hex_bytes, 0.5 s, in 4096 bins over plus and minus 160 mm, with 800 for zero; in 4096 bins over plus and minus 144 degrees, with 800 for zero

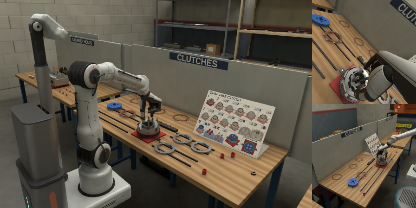R -39 635 1404, 0 100 -1, 47 1 88, 55, tips 21 14 177, 22 119 178, 9 62 105, -14 57 94, -30 55 85. Base. Camera 755, 1 36 93, 100 -2 0

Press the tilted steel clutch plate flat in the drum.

7FC8088CA7F08017FF992800800800800800800800800800800800800800800800800800800
